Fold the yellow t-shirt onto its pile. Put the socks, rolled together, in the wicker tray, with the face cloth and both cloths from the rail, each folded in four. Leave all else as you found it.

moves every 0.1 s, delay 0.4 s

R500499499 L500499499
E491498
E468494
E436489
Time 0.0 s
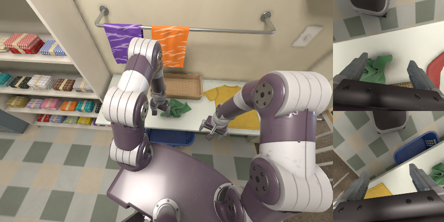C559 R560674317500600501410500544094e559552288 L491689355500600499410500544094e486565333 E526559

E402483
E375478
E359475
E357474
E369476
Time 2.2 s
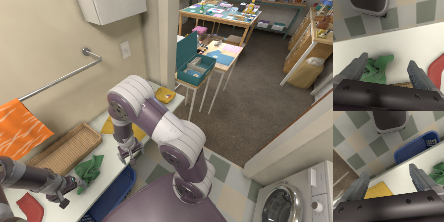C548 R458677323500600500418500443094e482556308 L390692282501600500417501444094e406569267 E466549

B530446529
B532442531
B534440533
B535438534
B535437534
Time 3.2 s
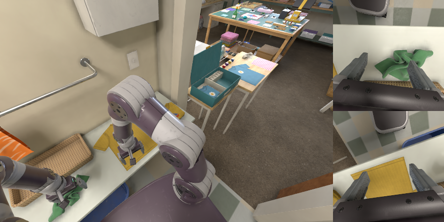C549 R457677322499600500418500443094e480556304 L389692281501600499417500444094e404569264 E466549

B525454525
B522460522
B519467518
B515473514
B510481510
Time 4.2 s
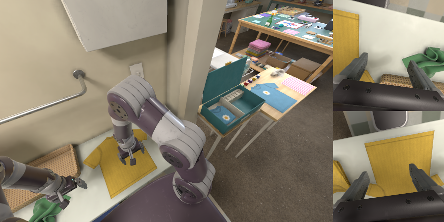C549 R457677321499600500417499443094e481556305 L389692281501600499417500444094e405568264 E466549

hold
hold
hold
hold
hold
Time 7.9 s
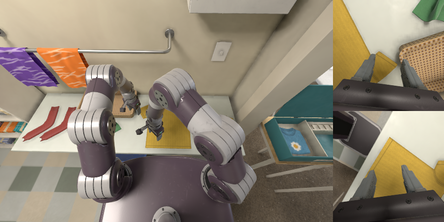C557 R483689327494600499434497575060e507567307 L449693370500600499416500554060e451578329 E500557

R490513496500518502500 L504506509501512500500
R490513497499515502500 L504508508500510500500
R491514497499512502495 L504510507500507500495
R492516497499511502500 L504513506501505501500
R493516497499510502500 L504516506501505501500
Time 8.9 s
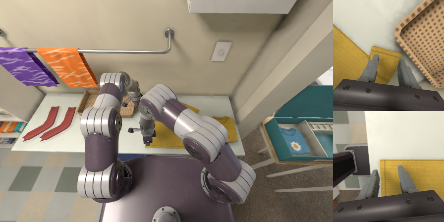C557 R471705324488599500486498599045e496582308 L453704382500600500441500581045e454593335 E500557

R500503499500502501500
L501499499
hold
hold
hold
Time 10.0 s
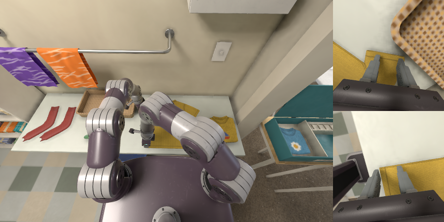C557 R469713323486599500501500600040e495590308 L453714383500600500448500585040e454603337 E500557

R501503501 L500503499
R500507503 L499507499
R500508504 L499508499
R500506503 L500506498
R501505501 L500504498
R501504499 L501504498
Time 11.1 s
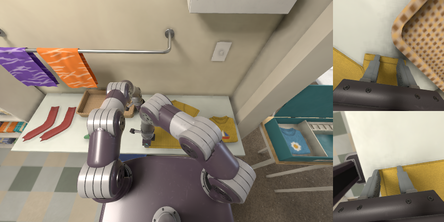C557 R469717325486599500501500600040e494594309 L453718382500600500448500585040e454607338 E500557

hold
R501501499 L500501499
R501502499 L500502499
R501502499 L501502499
hold
hold
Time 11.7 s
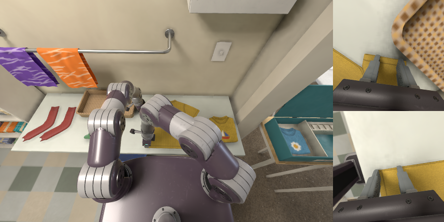C557 R469718325486599500501500600040e494595309 L453718383500600500448500585040e454608338 E500557

R501502501500500500490 L501501499500500500490
R501502502500500500490 L501500499500500500490
R501501502500500500490 L501500499500500500495
R500501502500500500490 L500501499500500500490
R500501502
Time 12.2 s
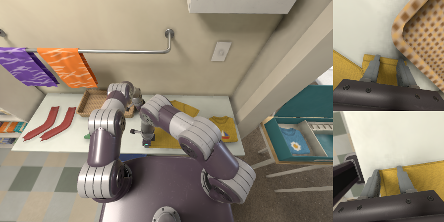C557 R469718325486599500501500600040e494595310 L453719383500600500448500585040e454609338 E500557

R501501502500500500490 L501500498500500500490
R501501503500500500490 L501500498500500500490
R501501503500500500497 L501501499500500500497
R501501502
R501501502501500501495 L500500499500500500495
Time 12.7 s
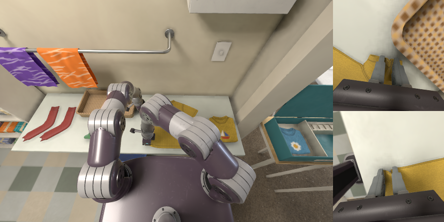C557 R469718327486599500501500600020e494595311 L453719383500600500448500585020e454609338 E500557

R501501503
R501501503
L501501499
hold
hold
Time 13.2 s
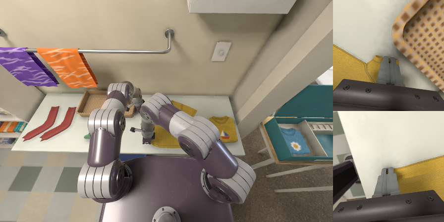C557 R469718328486599500501500600003e494596312 L453719383500600500448500585004e454608338 E500557

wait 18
L501499499500501501500
R501496499499500503500 L502491499500504502500
R502492498500500506500 L504481499500508502500
R502490498500501507500 L506476500500510503500
R504490498500501507500 L508477499500510503500
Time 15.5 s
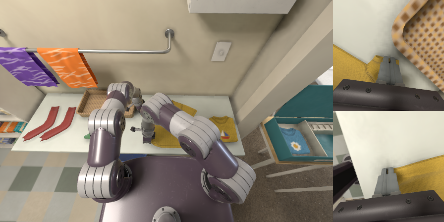C557 R469718329486599501501500600003e495596312 L453719383500600500448500585004e454608338 E500557

R505491499500500507500 L510479500500510503500
R505491499500500508500 L513480500500511503500
R506492498500500507500 L515481500500511503500
R507493498500500507500 L518483500500510503500
R507493498500500507500 L520484500500510503500
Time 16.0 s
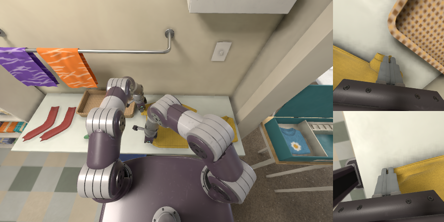C557 R470714329476597501502500600003e502594309 L455710383496600500462498592004e457601337 E500557

R507493499500500507500 L521486499500511503500
R508494498499500507500 L522488499500511503500
R509495498499500508500 L523490499500510503500
R509496499500500508500e515503498 L525491500500510503500
R509497499501500507500e513502500 L526493500500510502500
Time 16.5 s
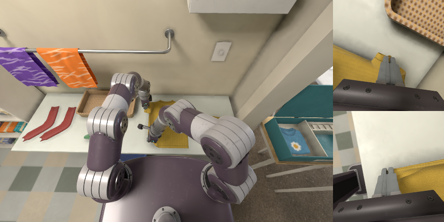C557 R473710328463593501501500600003e513594304 L464701383490600502480496598004e463593335 E500557

R508498499500500507500e512502502 L525497500500511502500
R508498498500500507500 L524499499500511503500
R508498499500500507500 L524501499500510503500
R508499498500500507500 L525503499500510502500
R508501498500500507500e510506505 L524506499500511502500
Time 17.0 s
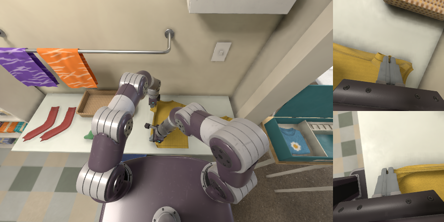C557 R477709328451587501501500600003e521596302 L476697384486599504499496600004e472591333 E500557

R507501499500500507500e509505508 L522508499500511503500
R507502499500500507500 L519510500501511503500
R506503498500500507500 L518511500501510503500
R505503498500500507500e508511507 L516513499500510502500e508510498
R505504499500500507500 L514514500500511502500
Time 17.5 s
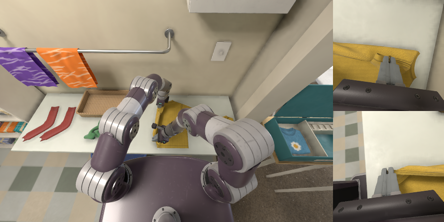C557 R481708328440580501501500600003e528598302 L489699384482598506519497598004e481595332 E500557

R504505499500500507500 L512516500500511503500
R503505499500501507500e507512510 L509518500501510503500
R502505499500501507500 L507518500501510502500
R502505499500500507500 L504517500501510502500
R501503499 L501510500501507502500
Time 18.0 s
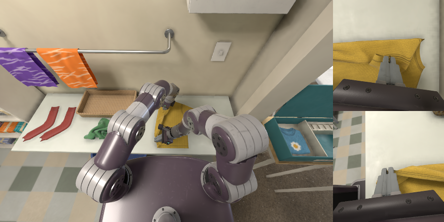C557 R484711328430572501501500600003e532603305 L498706384478597510538499593004e488603331 E500557

L500503499
R499500498500500500500
hold
hold
hold
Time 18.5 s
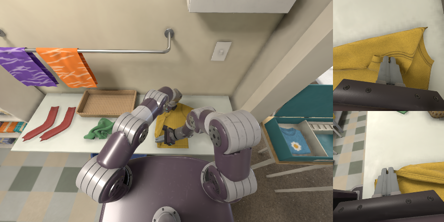C557 R485713328423564501501500600003e535609308 L500714384476596514551500586004e491611330 E500557

R499499499
L499499499
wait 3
R498497499500500499500 L494495499500496498500
R496495499500500498500e495492504 L489490499500492497500e495495502
R495494499500500498500 L486487499501491496500
R494494499500500498500 L485488498501491496500
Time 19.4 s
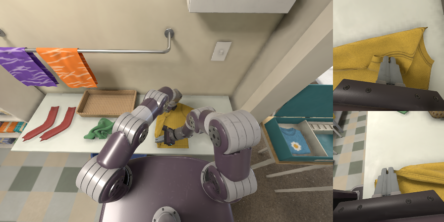C557 R485713328423564501501500600003e535609308 L500713384476596514551500586004e491611330 E500557

R494495499500500497500 L483490497501490497500
R494495499 L483491498500490497500
R494496500500500498500 L483493498500491496500
R493497500500500497500 L483496498501490496500
R492498499500500497500 L481497499501489497500
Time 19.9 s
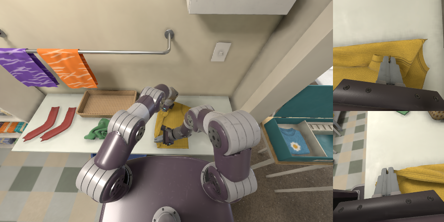C557 R483712328425566501501500600003e533607309 L495710384479597513540496592004e487607331 E500557

R492499499500500497500 L481499498500488497500
R491499500500500497500 L480499498499488496500
R491500499500500496500 L479499499500488496500
R490500499500500496500 L477499499500488496500
R489499499500500497500 L476499498500487496500
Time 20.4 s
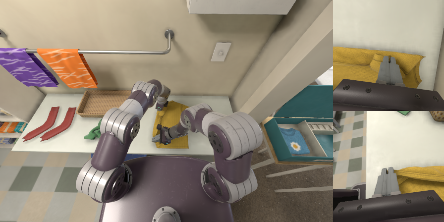C557 R480710328429570501501500600003e529604308 L486708384483598511522493597004e480601332 E500557

R488499499500500497500 L476500498499487496500
R489500499501500497500 L477499499500489497500
R494499500500501498500 L486499499500493498500
R498499499
R501499499500500500500 L500499499
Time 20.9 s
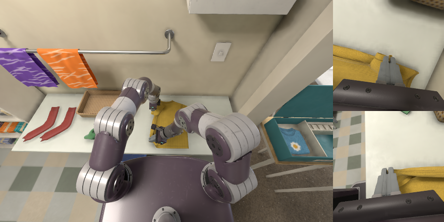C557 R474710328433574500501500600003e525602306 L475708383489599507499493600004e471598334 E500557

hold
hold
hold
hold
hold
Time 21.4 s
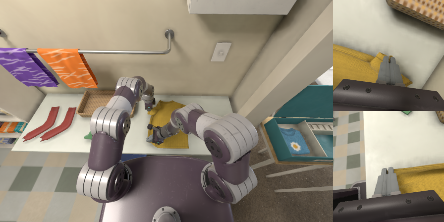C557 R472710328435576501501500600003e522601306 L468708383492600505488494599004e467598335 E500557

hold
R499501499500500499500 L490504499500495499500
R498502498 L480509500500490498500
R497502498500500499500 L477510500501488498500
R497502499500500499500 L479508500501488498500
R498501499500500499500 L483507500500488498500
R499500498500500499500 L488505500500488498500
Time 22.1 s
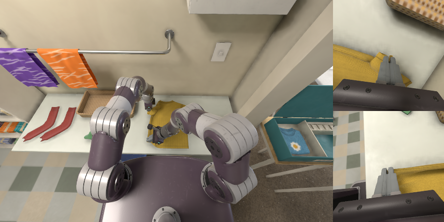C557 R471711328436577501501500600003e522602306 L467709383492600505485494599004e465598335 E500557

R500500499500500499500 L492503499501488498500
R500500499500500499500 L495501499501489498500
L498500499500493499500
L500499500500498500500
R502499499500500501500 L504497500501503502500
